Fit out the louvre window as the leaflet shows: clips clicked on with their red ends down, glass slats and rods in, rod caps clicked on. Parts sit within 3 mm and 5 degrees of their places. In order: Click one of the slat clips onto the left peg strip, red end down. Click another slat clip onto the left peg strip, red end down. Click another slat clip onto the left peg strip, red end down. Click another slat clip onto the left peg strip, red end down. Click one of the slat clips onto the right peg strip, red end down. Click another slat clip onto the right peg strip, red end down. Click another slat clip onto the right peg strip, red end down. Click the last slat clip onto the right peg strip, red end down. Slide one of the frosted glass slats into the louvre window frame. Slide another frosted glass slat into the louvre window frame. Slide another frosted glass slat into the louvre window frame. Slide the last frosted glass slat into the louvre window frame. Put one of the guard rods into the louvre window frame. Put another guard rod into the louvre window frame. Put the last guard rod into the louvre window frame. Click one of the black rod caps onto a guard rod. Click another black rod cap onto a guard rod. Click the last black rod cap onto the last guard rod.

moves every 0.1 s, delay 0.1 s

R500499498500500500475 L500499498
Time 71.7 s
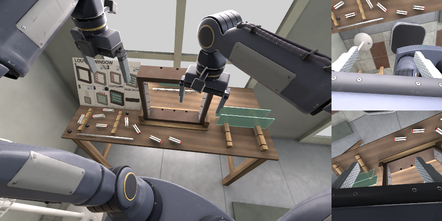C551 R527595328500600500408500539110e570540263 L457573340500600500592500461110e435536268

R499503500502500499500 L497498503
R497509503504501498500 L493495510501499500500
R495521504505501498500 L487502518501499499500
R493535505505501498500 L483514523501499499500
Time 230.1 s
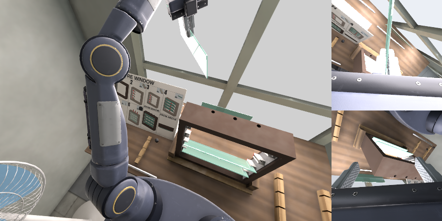C551 R600579276458590511410460484110e580541206 L521561380525595517594472519004e466548321

L508487471507516501500
L508489470508517501500
L507491470508517502500
L507492469507516502500
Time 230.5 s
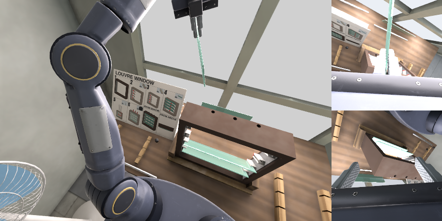C551 R600579276458590511410460484110e580540206 L525556368528594521596473491004e459543313

L507493469507516502500
L506495468508517502500
L506496469508516502500
L506498468508516502500
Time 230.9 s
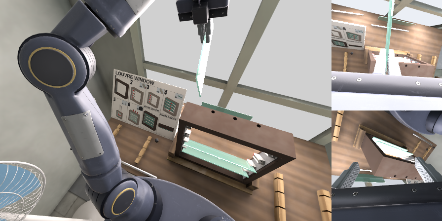C551 R600579276458590511410460484110e580540206 L529554354530592525591480464004e454540306

L506499469508516503500
L506500469508516503500
L506501468509516503500
L506503468509516503500
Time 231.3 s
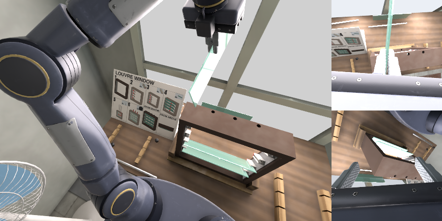C551 R600579276458590511410460484110e580540207 L532555341533590528580489441004e449538299

L505503468508516503500
L505504469508515504500
L505506468509515504500
L505508468510516504500
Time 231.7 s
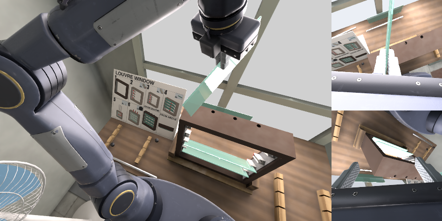C551 R600579276458590511410460484110e580540207 L535557327535588532564503423004e445537294

L505508469509515504500
L505509469509515504500
L505511470509515504500
L505513471510514504500
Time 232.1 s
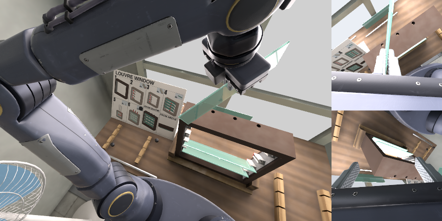C551 R600579276458590511410460484110e580540207 L538562314537585536543519412004e442536290

L505514471510514505500
L504516472511514506500
L504518473511514506500
L504521474511513506500
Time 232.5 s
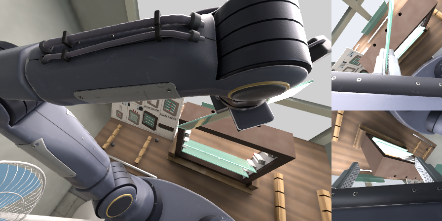C551 R600579276458590511410460484110e580540207 L540569302539582542522536409004e441536289

L503523476511512507500
L503527478512512508500
L503529480512511508500
L502533483512510508500
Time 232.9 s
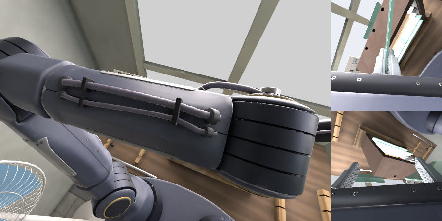C551 R600579276458590511410460484110e580540207 L542580292538578549500553415004e446536290

L502537485512509509500
L501542490512507511500e540500512
L501545494512506511500
L501541500510504509500
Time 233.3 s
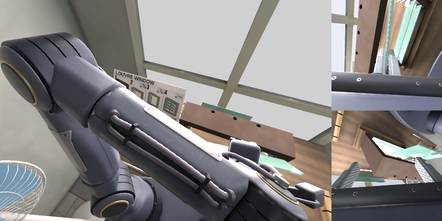C551 R600579276458590511410460484110e580540207 L543598287533574559481566427004e459535294

L500534504508502507500
L501523505504501504500
L501514505502500502500
L499506504
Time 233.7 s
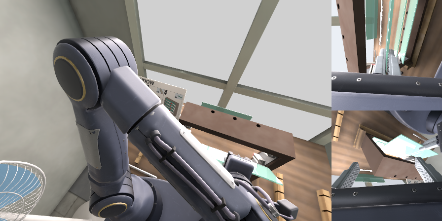C551 R600579276458590511410460484110e580540207 L544612288528571565472571435004e473537296

hold
hold
hold
hold
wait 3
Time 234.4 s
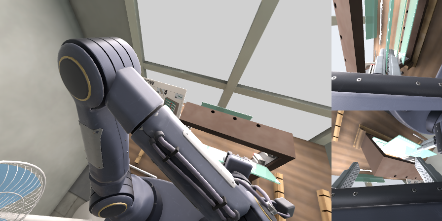C551 R600579276458590511410460484110e580540207 L544613289528571565472571435004e474537296

L498499500
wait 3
L501504505500501499500
L504508510
L503509511500502498500
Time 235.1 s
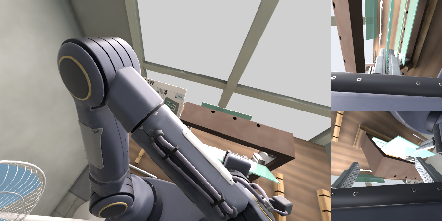C551 R600579276458590511410460484110e580540207 L545614291529571564472571435004e474537297

L501508508500502498500
L500506507
L500506506500501499500
L498504505
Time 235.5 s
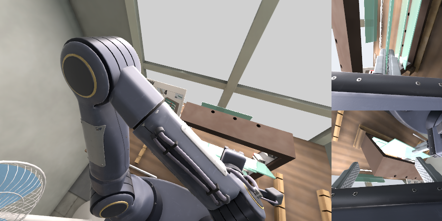C551 R600579276458590511410460484110e580540207 L546618295532570563472571435004e474538299

L495501503
L497500502501499501500
L500501502501498502500
L501502503502497502500
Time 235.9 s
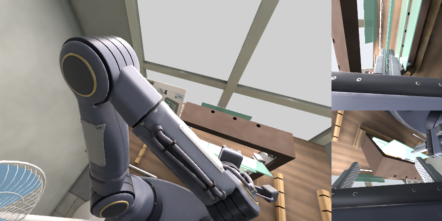C551 R600579276458590511410460484110e580540207 L546619296532571563472571435004e473538299

L502503504502497502500
L502505505
L502506505
L502506505
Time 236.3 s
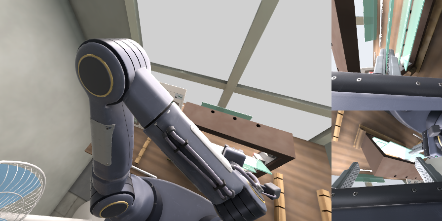C551 R600579276458590511410460484110e580540207 L548622298528571565472571435004e478539300

L502505506
L501503503
hold
hold
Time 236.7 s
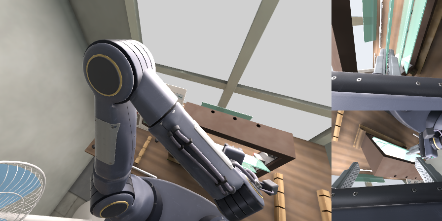C551 R600579276458590511410460484110e580540207 L549624300528571565472571435004e480540301

hold
L501505506
L504511511
L504513512
L503510510
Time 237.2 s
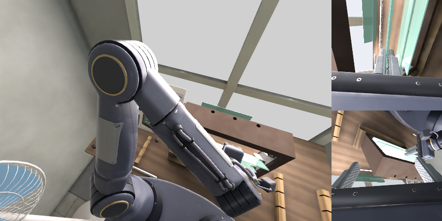C551 R600579276458590511410460484110e580540207 L550627302528570565472571435004e482541302

L502508508e506506508
L501506506
L500502503
hold
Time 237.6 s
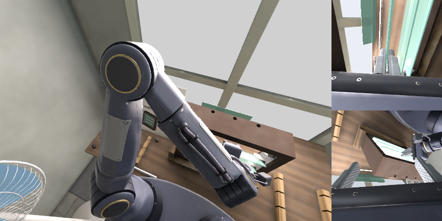C551 R600579276458590511410460484110e580540207 L552630306528570565472571435004e485543305

hold
L499500502
L499500501500500500512
hold
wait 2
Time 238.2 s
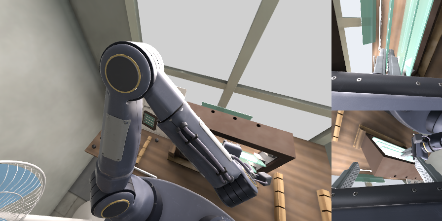C551 R600579276458590511410460484110e580540207 L552630306528571565472571435004e484543305

hold
hold
L496493493
R499499501500499500460 L493486487
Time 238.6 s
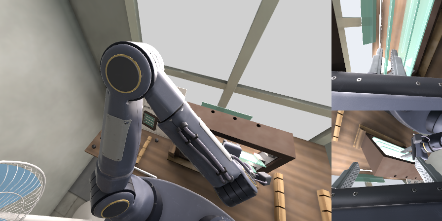C551 R600579276458590511410460484110e580540207 L551630306528570565472571435016e484543305

R500497507502497498460 L492482483
R501497516504494495460 L491481482499499500500
R500504528505493493500 L491487482493497497500
R497513539505493493460 L491496482487495494500
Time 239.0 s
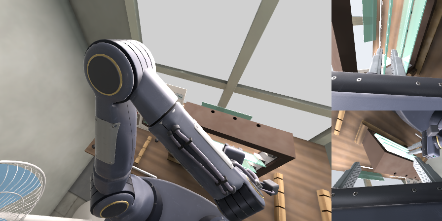C551 R601578281462592512409465477097e580540210 L548623298528571564473570434016e480540302

R493520544505492494460 L488505480485493495500
R492523545505492494460 L485511475485493497500
R493525543504493493460 L481517469485492499500
R492526542504493493470 L476522464485491502540
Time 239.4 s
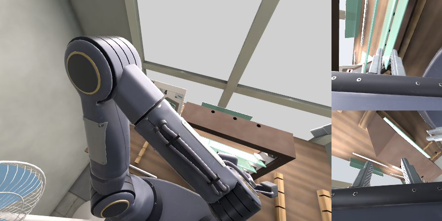C551 R599588300469594514410476464048e580537222 L543626288527582550485555418016e474539301

R492526542504492493500 L473525461485491503540
R492526542505492493500 L470526459485491504540e512502500
R493523538504492493500 L468523462486490505540e512502500
R494521532503493494500 L468518467488488505540e506501498
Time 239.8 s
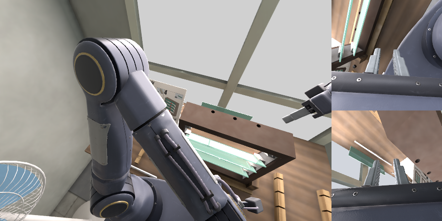C551 R596600319477596516413487452025e578536236 L531637271517593533496535406031e477539300

R494523534504492493500 L470504478489486503540e487498499
R493526537504490492500 L473489493491485501540e465495501
R492528540503489492500 L479474509493484498540e442493499
R493528540503489492500 L485463521495485496530
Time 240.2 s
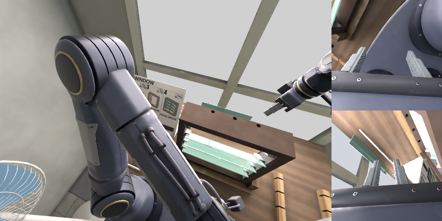C551 R594611335485597517420498440025e577538251 L519636265508597522516520403087e471538299

R493528539503489491500e491511537 L490458527497487495500
R493529539503489491500e490514538 L492459530498489494500
R493529540503489492500e491517539 L493459532499490494500
R494529540503489493500 L494459532499491494500
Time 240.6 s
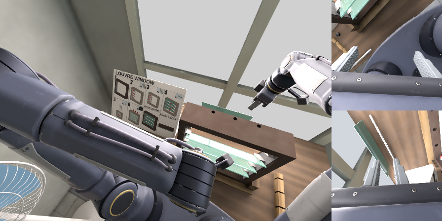C551 R591624353494598519432510427025e574543268 L515619277513597518536513407110e438537287

R494531540502489492500 L494459534498492493500
R494532539501490492500 L493461534497494493500
R493534538501489492500 L491461534496494494500
R495534533502490493500 L490464533495495494500
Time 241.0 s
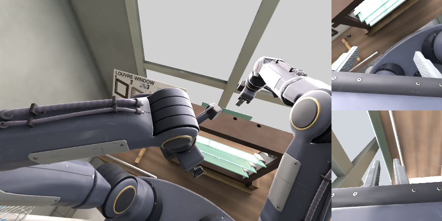C551 R589638371502598520447518417025e570553285 L512601292521597516547504412110e424541265

R497533526502492494500 L487465535493496493500
R497528518501494495500 L484468534491498494500
R498524511501495496500 L481470534488499494500
R500519505501496497500 L479474532486499495500
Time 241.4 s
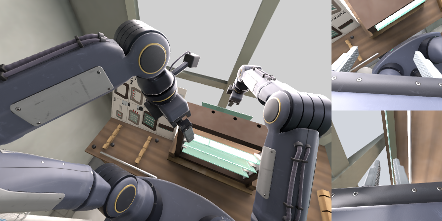C551 R587652381508597521459523412025e568565296 L506586308530595504550488414110e424541261

R501510502 L479480527486500496500
R500503500 L481487521486500497500
L487494513487499498500
L493499506490498500500
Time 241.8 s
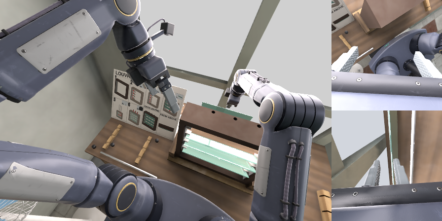C551 R587656382510597522462524411025e567568299 L498578318536592486549468419110e428539267

L497501501495499501500
hold
hold
hold
hold
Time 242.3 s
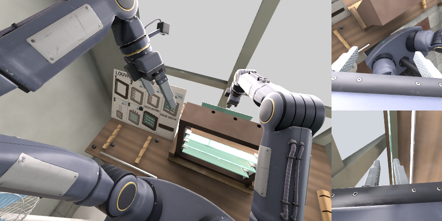C551 R587656382510597522462524411025e567568299 L496578320536590477550461423110e430538270

R501499498 L501500498
L502500497
R501499499
hold
hold
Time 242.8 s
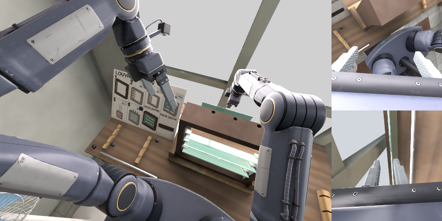C551 R587656382510597522462524411025e568567298 L496579320536591478550461423110e430538270

hold
R499508496
R499517495
R500522497
R501521500
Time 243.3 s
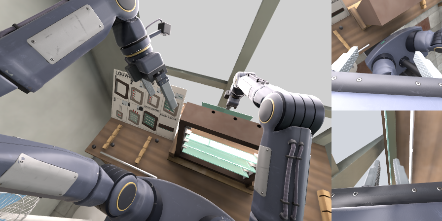C551 R587660381510597522462524411025e568568299 L496579320536591478550461423110e430538270

R501516500
R500510499500500500474
R498505495
R496502489
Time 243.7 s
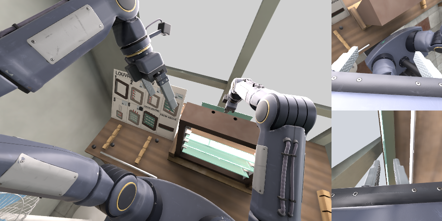C551 R587667381510597522462524411025e568572301 L496579320536591478550461423110e429538270

R495500487e494491495
R495500488
R497500492
hold
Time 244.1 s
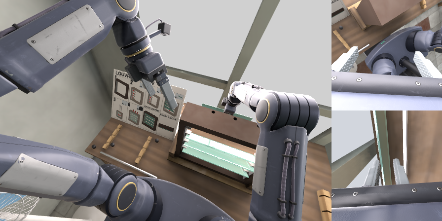C551 R585668377510597522462524411025e566569299 L496579320536591478550461423110e430538270

hold
hold
R500499499
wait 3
R500495499
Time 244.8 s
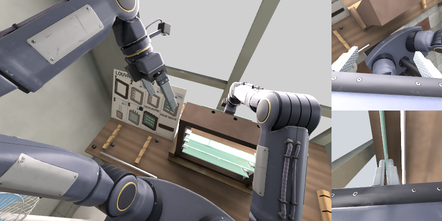C551 R585669376510597522462524411003e566568299 L496579320536591478550461423110e430538270

R500492499
R500487500
R500482499
R501467494502499500500
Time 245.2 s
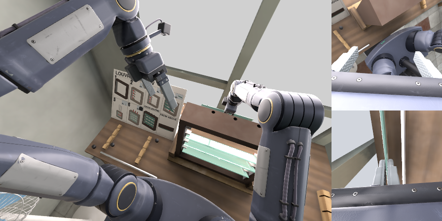C551 R585665376509597522462524411003e566567298 L496579320536591478550461423110e429538270

R502455488504498501500
R502451482506498502500
R503453478506497502500
R503454475507497502500
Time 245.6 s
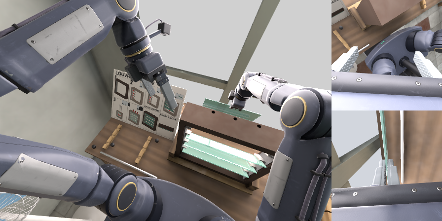C551 R586647371507596529464529411003e568556288 L496579320536591478550461423110e429538270

R502457473507497502500
R502457471508497503500
R501458470508497503500e508479451
R501459468508498502500e506482450
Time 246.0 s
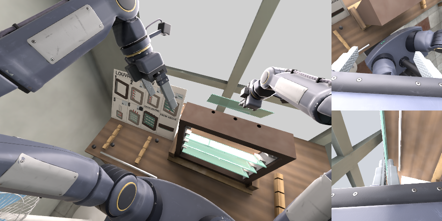C551 R587628359502592540467538414003e573543268 L496579320536590478550461423110e429538271

R499459467509498502500e507485446
R498460467509498502500 L500499499
R496460466509498502500
R494461465509499501500
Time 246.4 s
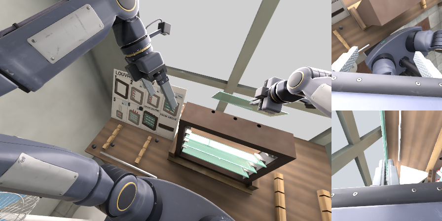C551 R586610345498586551468548418003e576536244 L497578320536591478550461423110e430538271

R492463465508499501500
R490463464509499501500
R487465464509500500500
R484466463508501499500
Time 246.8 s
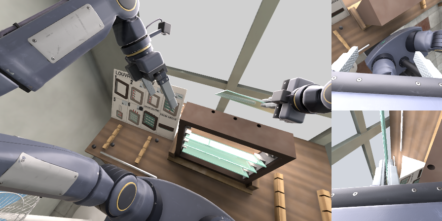C551 R582594330496578562469558425003e581537219 L497578320536591477550461423110e430538271

R481469463508502499500
R478471464508503498500
R475473463507503497500
R472477464506504497500
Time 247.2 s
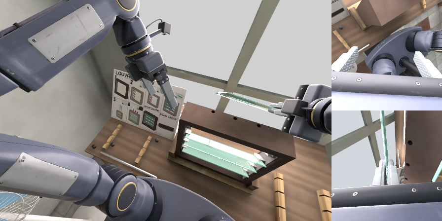C551 R574582314501571571468567433003e585546197 L497578320536591478550461423110e430538271

R470481464506504496500
R467486464505505495500
R465492466503505495500
R464502468500506494500
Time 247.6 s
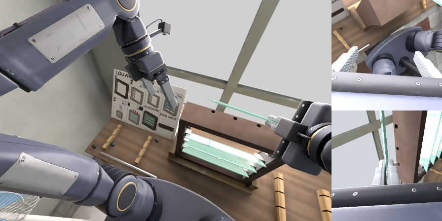C551 R560575298511565576468574441003e586554185 L497578320536591478550461423110e430538271

R465513471497506493500
R469526478494505493500
R476535486492504494500
R485535494493503496500
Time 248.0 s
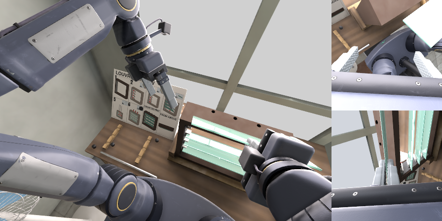C551 R547583287524567570471574439003e585552186 L497578320536591478550461423110e430538272

R494528502495501498500
R499520505497500499500
R501512505
R500505503
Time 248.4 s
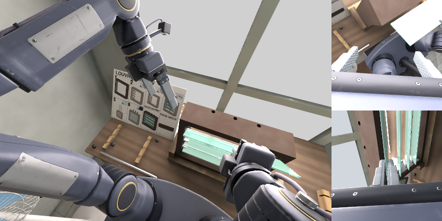C551 R544594287527571565472571435003e583547194 L497578320536591478550461423110e430538271

R500501500500500499500
hold
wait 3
R500498500
R500499501
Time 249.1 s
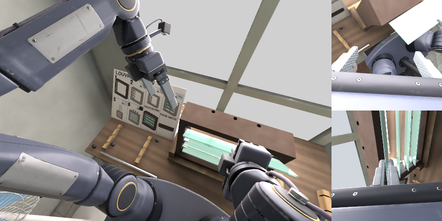C551 R544595288528571565472570435003e583546195 L497578320536591478550461423110e430538271

hold
hold
hold
R501503504502500501500
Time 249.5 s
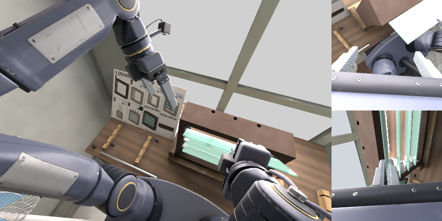C551 R544595288528571565473570435003e583546195 L497578320536591478550461423110e430538271

R502507508502499501500
R503508508502498501500
R503507506501498502500
R504506506501499502500
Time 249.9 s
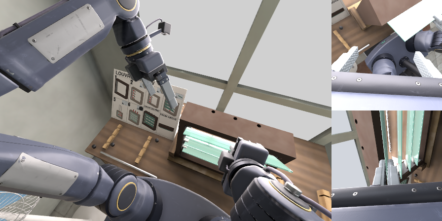C551 R545598291526570566472571436003e582546195 L497578320536591478550461423110e430538271

R504506505
R505503502
R505501500
R503501500500501499500
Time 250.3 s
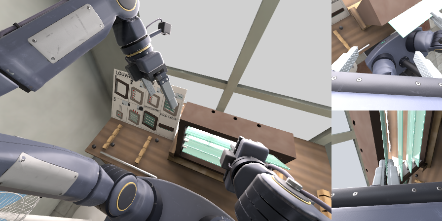C551 R547601293524570567472571436003e582546195 L497578320536591478550461423110e430538271

R501502502500502498500
R500503504499503497500
R500504504499503497500
R501505505
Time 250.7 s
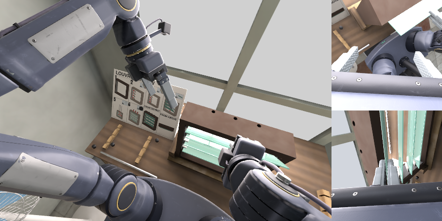C551 R547602295527570566472571436003e582544198 L497578320536591478550461423110e430538271

R502505505
R502506506
R502506506
R501504504
